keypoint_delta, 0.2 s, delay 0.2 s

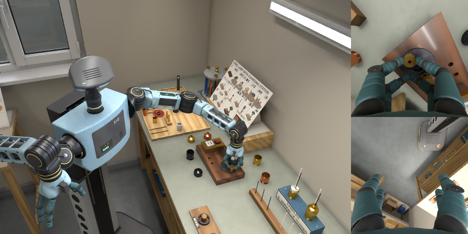R -343 751 564, 0 100 0, 51 0 86, 112, tips 19 -66 131, 19 66 131, -19 66 131, -19 -66 131. L 299 1104 1083, 0 100 0, -95 0 32, 18, tips 19 17 131, 19 -17 131, -19 -5 127, -19 6 127. Base. Camera 1175, 0 59 80, 100 0 0

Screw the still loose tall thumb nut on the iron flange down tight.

R500500500 L501500500515499497487499505t500491497i500515495m500501500r500498499 B500500500
